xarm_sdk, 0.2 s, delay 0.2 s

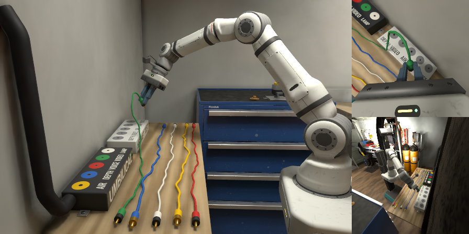R 714 -194 166, 42 34 -84, 84 -49 22, 15. Camera 297 844 379, 25 -94 -25, -97 -26 0
arm.set_servo_cartesian([713.5, -193.8, 166.0, 165.2, -29.8, 67.1])
arm.set_gripper_position(118)

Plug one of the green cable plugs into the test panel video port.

arm.set_servo_cartesian([725.2, -134.4, 154.1, 167.8, -46.1, 56.5])
arm.set_gripper_position(0)
